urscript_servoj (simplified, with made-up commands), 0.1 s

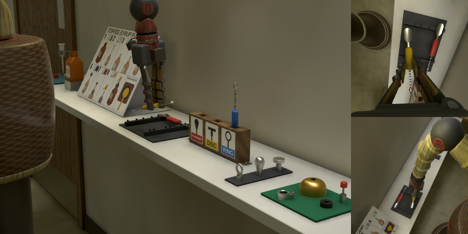R joints 26 31 26 112 4 5 63, 454 -202 103, 8 -3 -100, 100 -5 8, 19. Torso joints 423. Camera -668 -1382 482, 69 67 -25, 70 -72 -1
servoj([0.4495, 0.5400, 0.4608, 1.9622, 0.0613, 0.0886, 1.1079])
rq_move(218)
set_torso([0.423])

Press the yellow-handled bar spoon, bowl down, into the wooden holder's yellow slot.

servoj([0.4919, 0.4683, 0.5048, 2.0217, -0.0181, -0.0863, 1.0491])
rq_move(254)
set_torso([0.427])
